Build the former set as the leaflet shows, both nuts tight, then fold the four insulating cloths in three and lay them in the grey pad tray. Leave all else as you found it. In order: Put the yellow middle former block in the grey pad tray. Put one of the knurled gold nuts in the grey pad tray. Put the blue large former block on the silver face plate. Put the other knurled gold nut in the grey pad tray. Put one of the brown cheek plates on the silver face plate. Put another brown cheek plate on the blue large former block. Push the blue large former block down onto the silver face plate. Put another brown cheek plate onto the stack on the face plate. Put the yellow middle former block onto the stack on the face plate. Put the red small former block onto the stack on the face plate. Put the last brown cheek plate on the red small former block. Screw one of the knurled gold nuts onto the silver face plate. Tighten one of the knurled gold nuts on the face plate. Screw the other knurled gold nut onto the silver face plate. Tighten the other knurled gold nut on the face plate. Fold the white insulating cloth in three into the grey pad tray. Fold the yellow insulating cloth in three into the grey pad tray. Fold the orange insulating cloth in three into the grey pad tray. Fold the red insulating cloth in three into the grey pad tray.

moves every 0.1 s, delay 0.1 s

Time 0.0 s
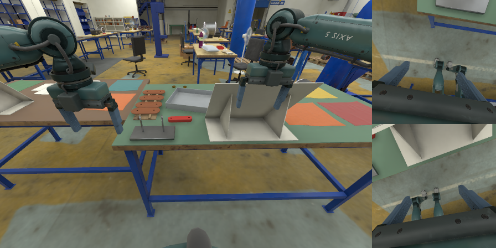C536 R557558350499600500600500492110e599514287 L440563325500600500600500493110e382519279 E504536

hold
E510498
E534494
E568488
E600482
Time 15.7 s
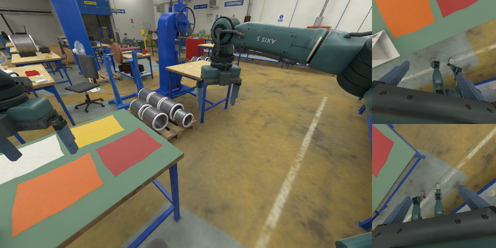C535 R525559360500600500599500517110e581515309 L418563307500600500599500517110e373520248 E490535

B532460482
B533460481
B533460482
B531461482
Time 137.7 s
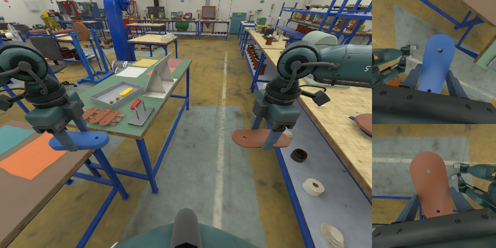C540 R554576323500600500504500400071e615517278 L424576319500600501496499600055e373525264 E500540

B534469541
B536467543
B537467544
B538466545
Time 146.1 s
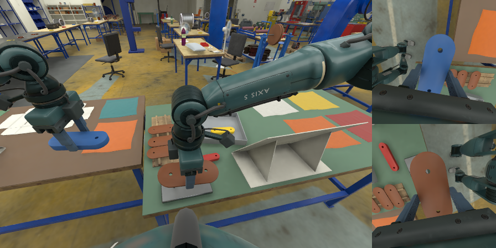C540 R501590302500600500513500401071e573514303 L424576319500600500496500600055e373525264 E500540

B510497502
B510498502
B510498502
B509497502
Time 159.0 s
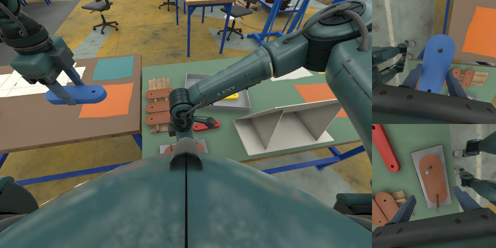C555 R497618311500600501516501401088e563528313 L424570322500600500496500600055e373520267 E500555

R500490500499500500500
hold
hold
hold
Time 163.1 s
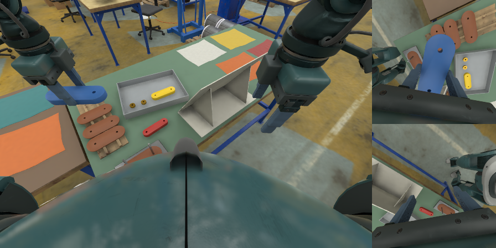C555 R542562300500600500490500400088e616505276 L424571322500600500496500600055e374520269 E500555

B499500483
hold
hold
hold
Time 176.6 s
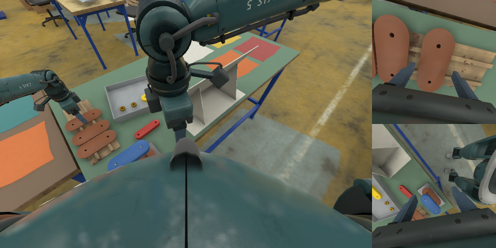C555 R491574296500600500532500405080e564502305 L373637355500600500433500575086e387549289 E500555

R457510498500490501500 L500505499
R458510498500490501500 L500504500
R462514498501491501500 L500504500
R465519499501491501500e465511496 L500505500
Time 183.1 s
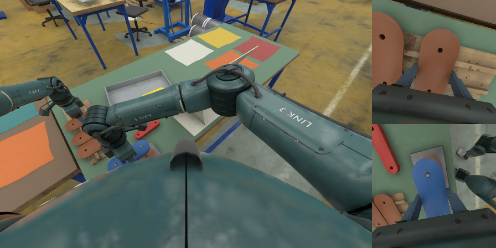C555 R449622297500600500566500425056e522549304 L372644355500600500433500575071e390554290 E500555

R500502500
R500502500e500505499
R500502499e501506499
R500502500500500500497
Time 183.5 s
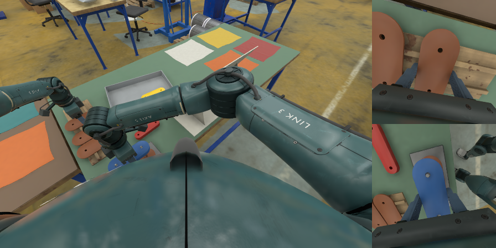C555 R449623297500600500566500425056e522551304 L372644355500600500433500575071e390554290 E500555

hold
R500500500
hold
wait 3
R500503500
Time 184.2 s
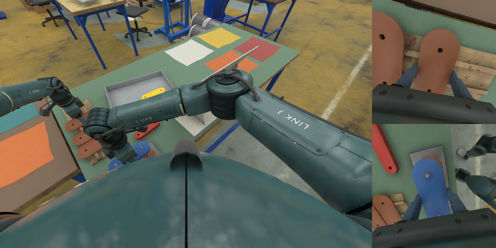C555 R449624297500600500566500425056e522552303 L372644355500600500433500575071e390554290 E500555

R500507500
R500510500e502510498
R500512499e501514497
R500513500e501514496
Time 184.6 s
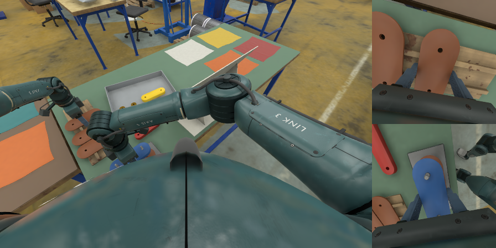C555 R449627297500600500566500425056e522554303 L372644355500600500433500575071e390554290 E500555

R500514500e501513496
R500514500e501512496
R500514500e500513495
R500513500e501513495
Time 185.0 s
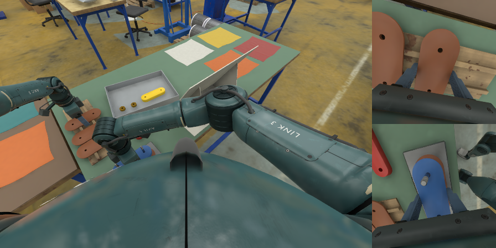C555 R449633297500600500566500425056e522560301 L372644355500600500433500575071e390554290 E500555

R500513500e501512495
R500510500e501509496
R500507500e500506497
Re500503498
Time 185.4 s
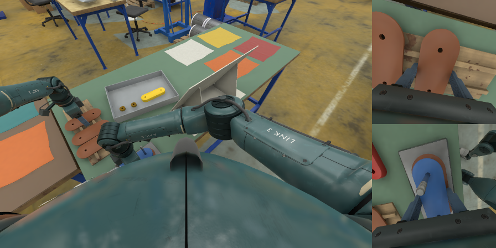C555 R449639297500600500566500425056e522565299 L372644355500600500433500575071e390554290 E500555

hold
hold
hold
R500500500500500500524
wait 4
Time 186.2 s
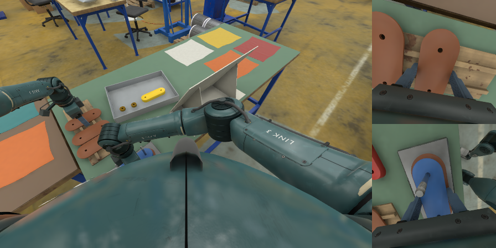C555 R449639297500600500566500425056e522566298 L372644355500600500433500575071e390554290 E500555

hold
hold
hold
hold
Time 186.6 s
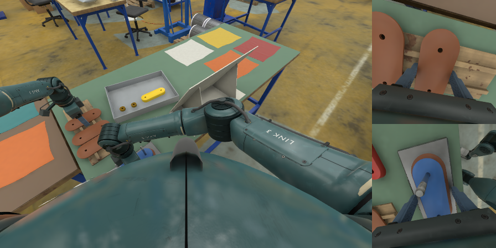C555 R449639297500600500566500425080e522566298 L372644355500600500433500575071e390554290 E500555

hold
R500491500 L501496500
R500480500 L501491499
R500470500 L501485499
R500464500 L501482498
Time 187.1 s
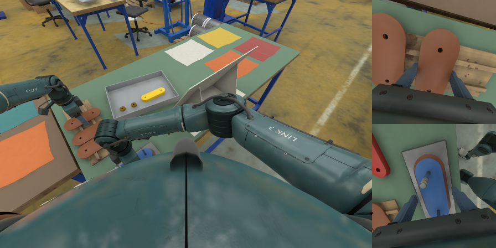C555 R449634297500600500567500425080e523564299 L373641354500600500433500575071e389552290 E500555

R500461500 L501480499
R500463500 L501481499499499499500
R500470500 L502485499
R500480500 L501490499500500500500
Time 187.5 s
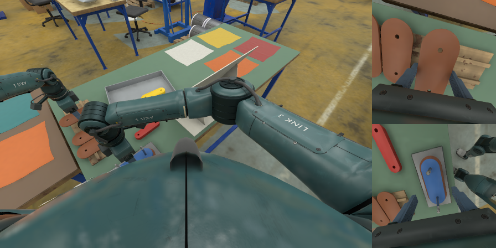C555 R449619297500600500567500425080e524556303 L373634354500600500433500574071e385547287 E500555

R500490500 L500496499
hold
hold
hold
R505493500500501501500 L506495496
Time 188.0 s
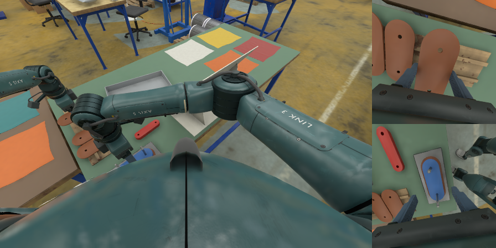C555 R449613297500600500567500425080e524553304 L373632354500600500433500574071e384545286 E500555

R512483499500502501500 L511491491e490488489
R520474499500504500500 L516487486e487484485
R524469498500505499500 L520484484e487484484
R525467498500506500500 L521483483
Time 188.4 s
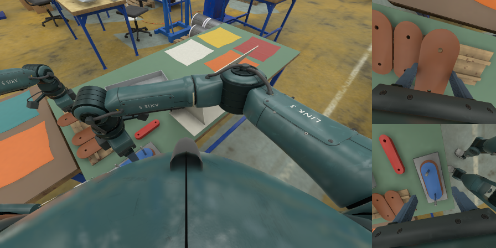C555 R453608297499600500565500424080e530550307 L377629351500600500433500574071e380541282 E500555

R525467497500506500500 L522483482
R526467498500506500500 L522483482
R527468499500506500500e521490506 L522484482
R529473499500506499500e525487506 L523486482
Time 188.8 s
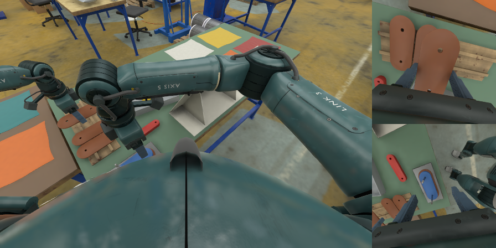C555 R465592296499600500557501418080e540544311 L387621342500600500433500574071e375536275 E500555

R532477500500507499500e530478506 L524489483
R536481502500509500500e535480505 L525492483
R538486503499510500500 L526495484
R539488503499510499500 L528498484
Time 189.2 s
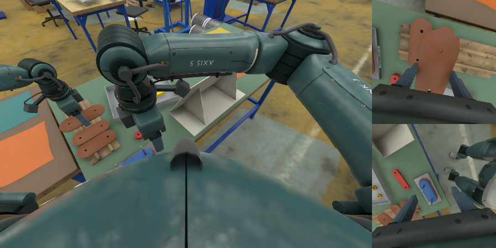C555 R480581296499600501547501412080e553536313 L398615335500600500433500574071e372534270 E500555

R540488503500510499500e539486497 L528498484
R540489503500510500500e543481494 L528499484
R539489503499509500500e542485491 L528499484
R540488504499509500500e541493489 L528499484e503497505
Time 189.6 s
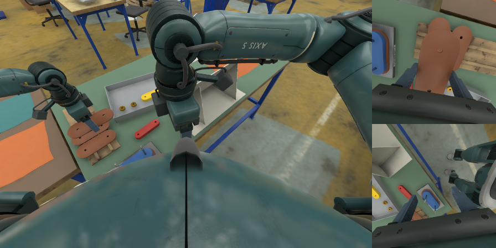C555 R498575298499600501533501406080e571531312 L410614328500600500433500574071e372533269 E500555

R540488504500510499500 L528499484
R540489504500510499500 L528499484
R540489503500510500500 L528500483
R541488503500510500500 L528499484
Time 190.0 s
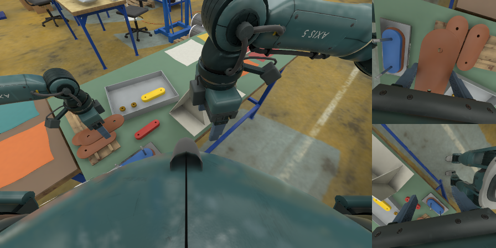C555 R515571299499600500519500402080e589529306 L423615320500600500433500574071e373533271 E500555

R540488504500510499500 L528499483
R540488504500510499500 L527500482
R538489503500509500500 L524502483
R531491502499507500500 L518504486
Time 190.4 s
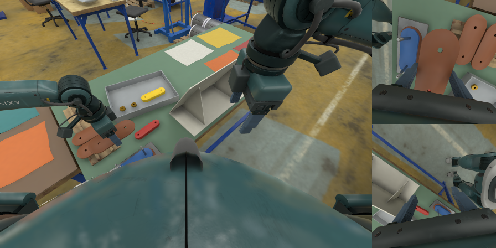C555 R533565301499600501503501400080e606528295 L435614313500600500433500574071e375533275 E500555

R521494502499505499500 L511504489
R510497502500503499500 L505503493
hold
L500500500
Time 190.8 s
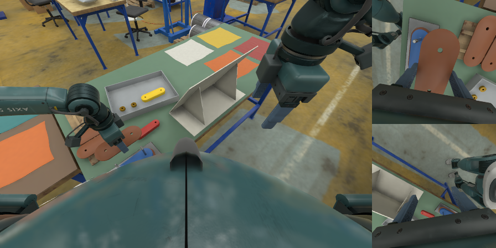C555 R543562302500600500495500400080e614529288 L440616308500600500433500574071e377534278 E500555

hold
L500500500
L502500497
L505501494
L508502491e505499506
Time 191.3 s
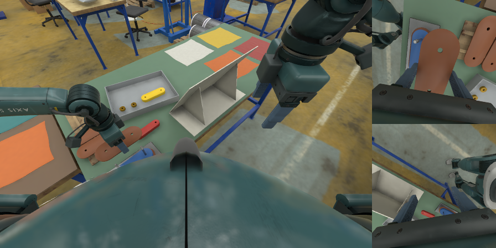C555 R543562302500600500495500400080e614528288 L441616307500600500433501574071e377534278 E500555

L510502490e505499507
L511502489e505501507
L511503488e505503507
L511503488e504501507
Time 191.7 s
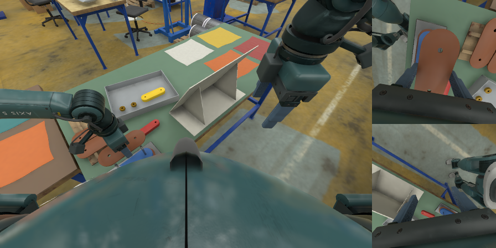C555 R543562302500600500495500400080e614528288 L445617303500600500433500574071e379534281 E500555

L510502489
L507503492
L503504496
L501503499
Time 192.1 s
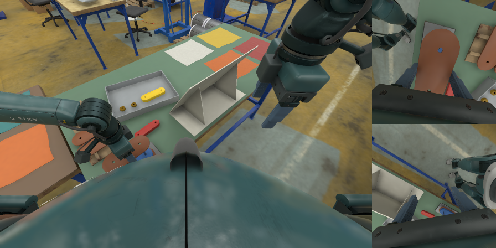C555 R543562302500600500495500400080e614528288 L449618298500600500433500574071e381535284 E500555

hold
hold
L500501500500500500506
L500502500
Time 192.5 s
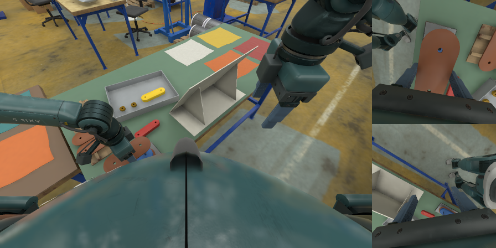C555 R543562302500600500495500400080e614528288 L449619298500600500433500574071e381536284 E500555

L500504500
L500504500
L500504499
L500504499
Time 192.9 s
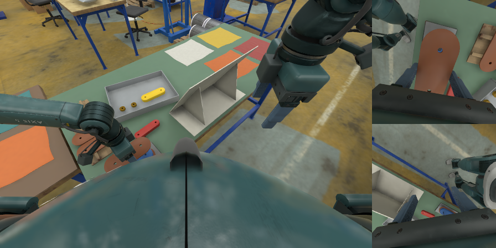C555 R543562302500600500495500400080e614528288 L449620298500600500433500574071e381536284 E500555

hold
L500502501
hold
hold
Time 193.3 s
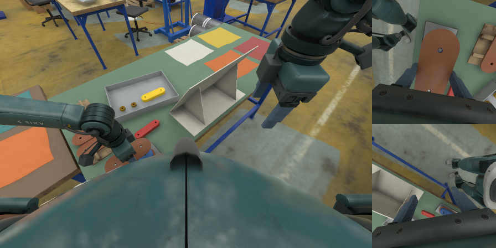C555 R543562302500600500495500400080e614528288 L449622298500600499433501574071e382537285 E500555

L500500500
L500502499
L500504499
L500505500
L500505500
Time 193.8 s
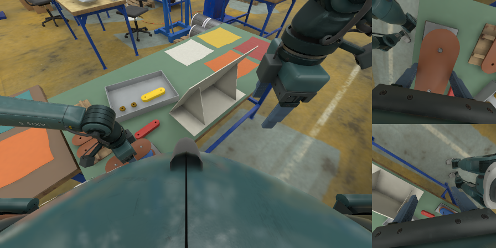C555 R543562302500600500495500400080e614528288 L449623298500600500433500574071e382538285 E500555

L500505500
hold
hold
hold
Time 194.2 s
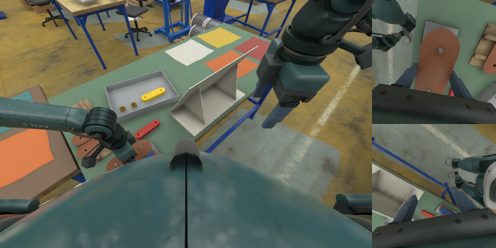C555 R543562302500600500495500400080e614528288 L449625298500600500433500574071e382539285 E500555

L500501500
L500503500
L500504500
L500504500
L500504499
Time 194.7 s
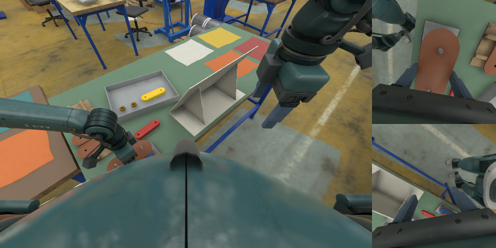C555 R543562302500600500495500400080e614528288 L449626298500600500433500574071e382539285 E500555

L500504500
L500504500
L500503500
L500502500
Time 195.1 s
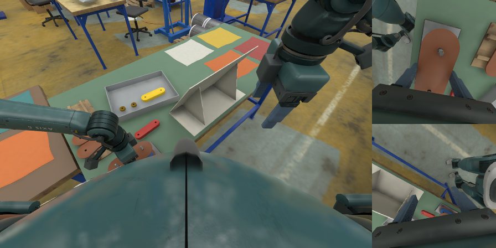C555 R543562302500600500495500400080e614528288 L449628298500600500433500574071e383540286 E500555

hold
hold
hold
L500502500
L500505500
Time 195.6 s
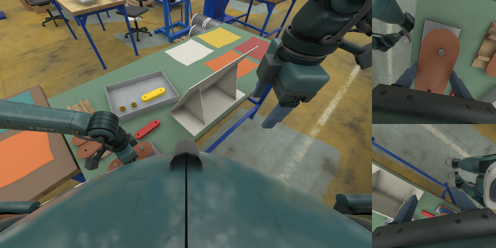C555 R543562302500600500495500400080e614528288 L449628298500600500433500574071e383541286 E500555

L500508500
L500510500
L500511500
L500511500
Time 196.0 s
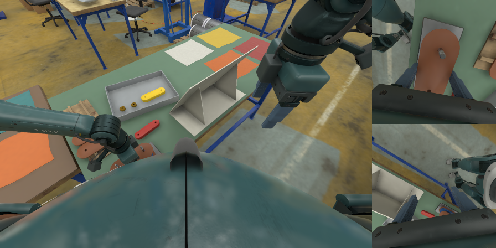C555 R543562302500600500495500400080e614528288 L449632298500600500433500574071e383542286 E500555

L500511500
L500510500
L500508500
L500505500
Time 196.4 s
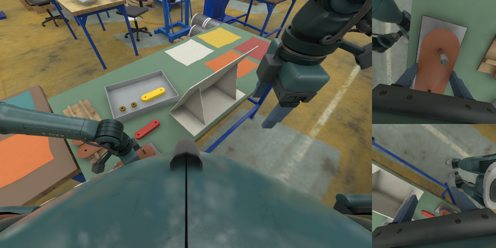C555 R543562302500600500495500400080e614528288 L449637298500600500433501574071e384545287 E500555

L500502500
hold
hold
L500500500500500500515
hold
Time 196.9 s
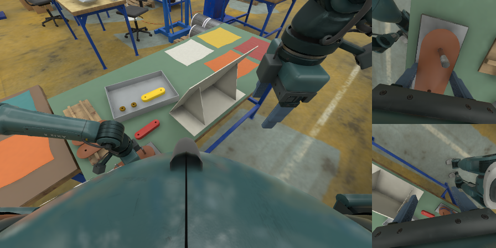C555 R543562302500600500495500400080e614528288 L449638298500600500433500574071e385546287 E500555

hold
hold
hold
hold
L500492500e499494500
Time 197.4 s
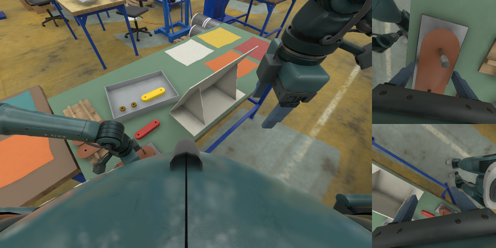C555 R543562302500600500495500400080e614528288 L449638298500600500433500574086e385546287 E500555

L500482500e496488498
L500473500e495485496
L500467499e494483494
L500464500
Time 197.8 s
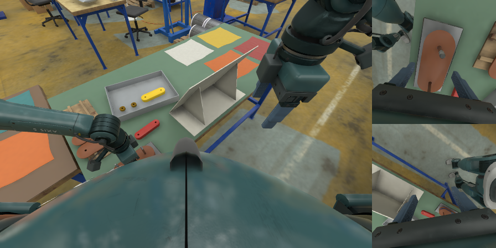C555 R543562302500600500495500400080e614528288 L449629298500600500433500574086e383542286 E500555

L500467500
L500474500
L500482500
L500491500
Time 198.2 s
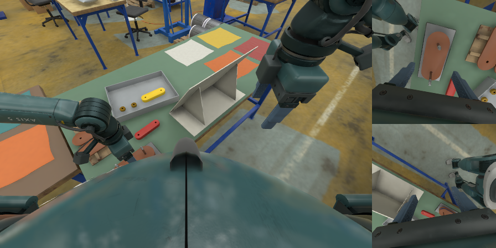C555 R543563302500600500495500400080e614529288 L449616298500600500433500574086e380535283 E500555

hold
hold
hold
L491500506500500500460
L481500512500500500460
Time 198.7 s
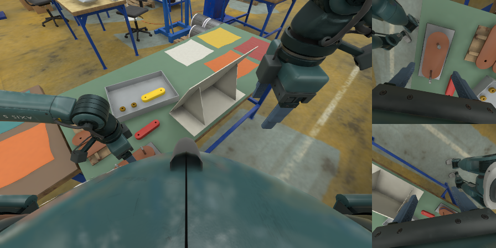C555 R543563302500600500495500400080e614529288 L449615298500600500433500574085e380534283 E500555

L473500517500500500460
L467500521501500500468
L465500523
L464501524500500501500
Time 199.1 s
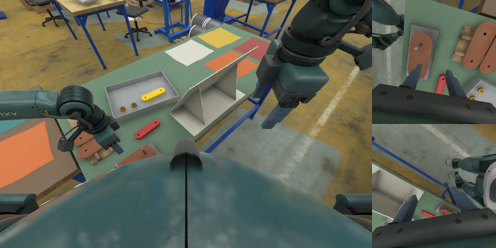C555 R543563302500600500495500400080e614529288 L436615306501600500433500574049e375534274 E500555

L465503522e495497488
L465506522
L466510522
L467513522
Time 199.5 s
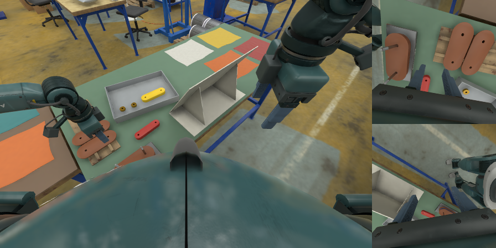C555 R543563302500600500495500400080e614529288 L421617316500600500433500574040e371534268 E500555

L468515521
L468517521
L468518521501501500500
L468518521
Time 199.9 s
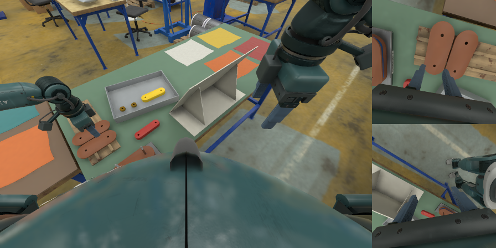C555 R543563302500600500495500400080e614529288 L406624326500600500433500574040e371536268 E500555

L468518520
L469517520
L476514516
L483509511e505500510
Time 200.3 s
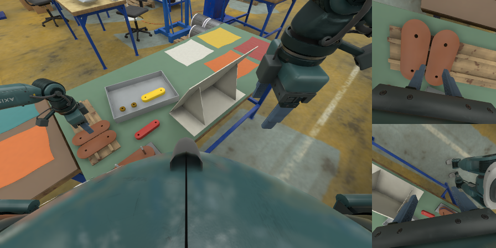C555 R543563302500600500495500400080e614529288 L392631334500600500433500575040e373539271 E500555

L491504505e503500507
hold
hold
L500500500
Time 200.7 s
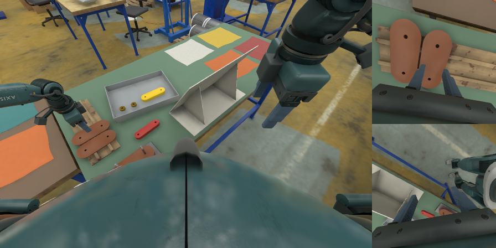C555 R543562302500600500495500400080e614528288 L389633336500600500434500575040e375538274 E500555

hold
L500502500
L501504500
L501507499
L500509499
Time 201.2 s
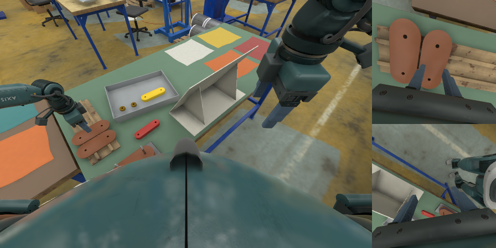C555 R543562302500600500495500400080e614528288 L389633336500600501433499575040e375539274 E500555

L500510499499500500500
L501509500
L501509500500499500500
L501509499
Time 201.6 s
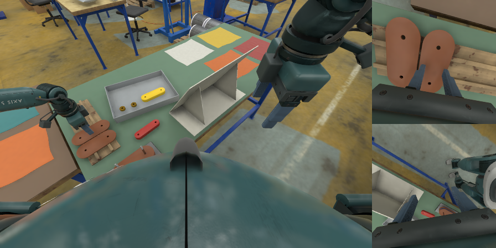C555 R543562302500600500495500400080e614528288 L389637336500600500433500575040e376540276 E500555

L500507499
L500504500
L500502500
hold
